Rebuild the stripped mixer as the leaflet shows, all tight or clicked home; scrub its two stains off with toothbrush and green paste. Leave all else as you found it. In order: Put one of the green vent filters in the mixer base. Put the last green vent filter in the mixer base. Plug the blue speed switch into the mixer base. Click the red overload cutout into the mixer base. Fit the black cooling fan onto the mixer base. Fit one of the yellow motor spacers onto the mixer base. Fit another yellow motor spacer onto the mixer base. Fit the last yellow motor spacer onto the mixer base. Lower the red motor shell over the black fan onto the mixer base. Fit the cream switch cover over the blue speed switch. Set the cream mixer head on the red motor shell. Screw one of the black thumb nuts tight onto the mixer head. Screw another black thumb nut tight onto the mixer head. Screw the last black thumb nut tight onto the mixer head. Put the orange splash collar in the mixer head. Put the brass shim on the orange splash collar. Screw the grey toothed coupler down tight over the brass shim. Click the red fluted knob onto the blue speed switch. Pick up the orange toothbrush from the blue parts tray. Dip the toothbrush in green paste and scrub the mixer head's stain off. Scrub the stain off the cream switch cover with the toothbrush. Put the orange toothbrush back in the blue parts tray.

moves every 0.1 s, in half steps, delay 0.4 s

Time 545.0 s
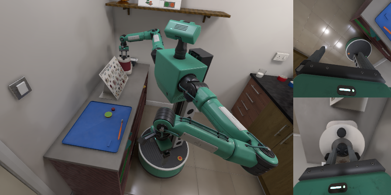C539 R442676654500600500400500494037e529598626 L522649336501600500463500593110e609618316

R503498498500608500500e499494498
R502498499500490500500
hold
hold
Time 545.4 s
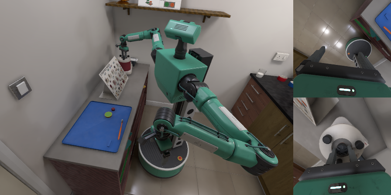C539 R442676654500600500421500562037e528596626 L522649336501600500463500593110e609618316

hold
hold
R502498499500510500500
R502498499500522500500
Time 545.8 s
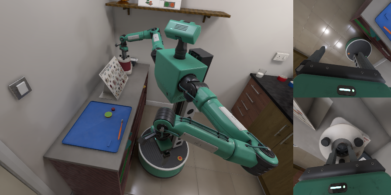C539 R442676654500600500433500574037e528596626 L522649336501600500463500593110e609618316

R502498499500530500500
R502498499500532500500
R502498499500532500500
R502498499498530501500
R502498499498522501500
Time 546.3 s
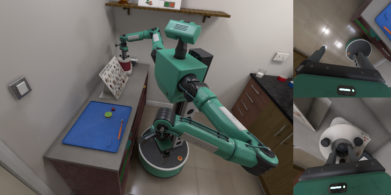C539 R442676654500600500438500578037e527595626 L522649336501600500463500593110e609618316

hold
hold
R502498499500506500510
R502498499500506500507
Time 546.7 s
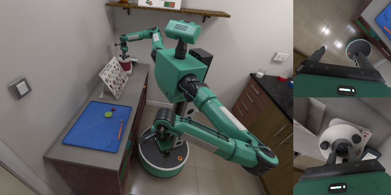C539 R442676654500600500454500589037e527595626 L522649336501600500463500593110e609618316

hold
hold
hold
hold
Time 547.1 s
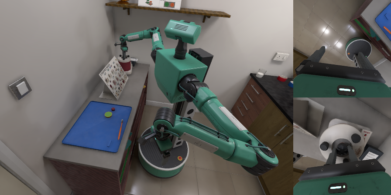C539 R442676654500600500457500590040e527594626 L522649336501600500463500593110e609618316

R503492501
R503468498
R503444493500498500500
R502430472500490500500e520488498
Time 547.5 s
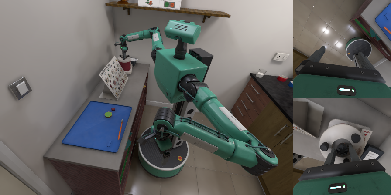C539 R442676654500600500459500591044e527594626 L522649336501600500463500593110e609618316

R501428446499482498500e522486497
R501438417499472498500e522486497
R501454395499466498500e518490498
R500466384496462498500e509494499
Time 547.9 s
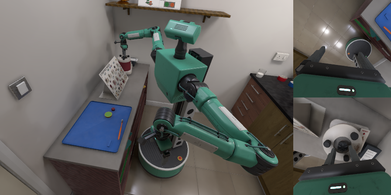C539 R442668653500600500458500591044e528593625 L522649336501600500463500593110e609618316

R501478378495460496500e500498500
R501490375496458498500e491504501
R499498375494458499500e482510502
R499502375494458499500e472512502
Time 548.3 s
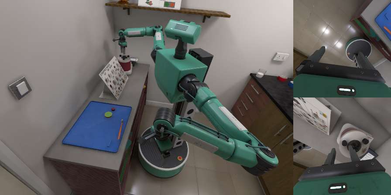C539 R442656634501600500439501579044e533590625 L522649336501600500463500593110e609618316

R500506376495460496500e461518503
R500510376495460496500e455526505
R500512376494460499500e445530501
R500516376494460499500e437534500
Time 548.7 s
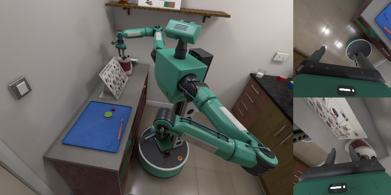C539 R441654607503600497418504556044e532590625 L522649336501600500463500593110e609618316

R501520378494460499500e427542497
R499522379493460500500
R499524379493460500500
R500528381494460499500
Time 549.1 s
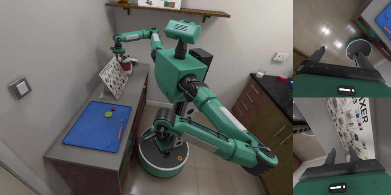C539 R441656580506600496404506529044e522595625 L522649336501600500463500593110e609618316

R500530384494462499500
R500534384493462500500
R500536384493462500500
R500538384493462500500
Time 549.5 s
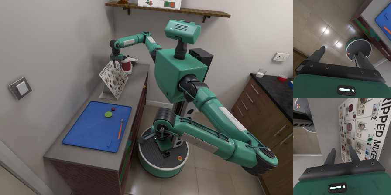C539 R440661553508600494400507498044e504605623 L522649336501600500463500593110e609618316

R498542385493462500500e407568428
R499548389493464500500
R500552391494464502500
R501558392494464502500
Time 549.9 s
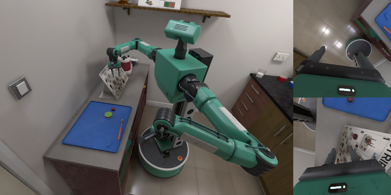C539 R440669527510599493405507469044e482620614 L522649336501600500463500593110e609618316

R500564398491466501500
R499572403491468501500
R500580412494472502500
R501588427494476502500
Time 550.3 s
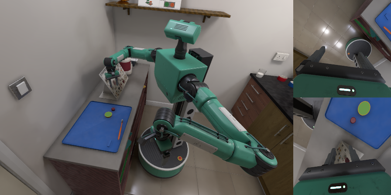C539 R439680502512599492418505444044e464635597 L522649336501600500463500593110e609619316

R500592444494482502500e488544447
R501582466497488502500
R500562486
R499534498
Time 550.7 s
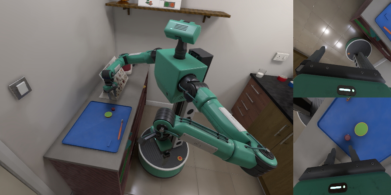C539 R439697481514599490433502426044e454648579 L522649336501600500463500593110e609619316

R501512504
hold
R501498502
hold
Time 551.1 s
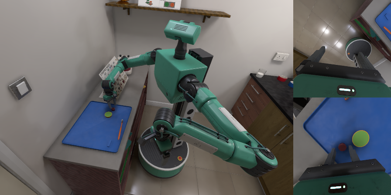C539 R439713474514598490439500421044e453656571 L522649336501600500463500593110e609618316

hold
hold
R501498504
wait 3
R501518502500490500500
